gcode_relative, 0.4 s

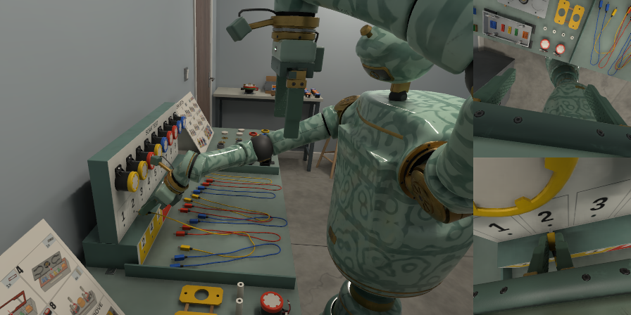R 684 -79 125, 71 -5 -71, -7 -100 0, 12. L 348 220 491, 0 0 -100, 0 -100 0, 110. Base. Camera 432 711 620, -1 -93 -38, -100 0 4

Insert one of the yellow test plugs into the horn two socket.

T1 G91 G1 X14.4 Y-1.5 Z-0.5 A0.0 B0.0 C0.0 S0.3
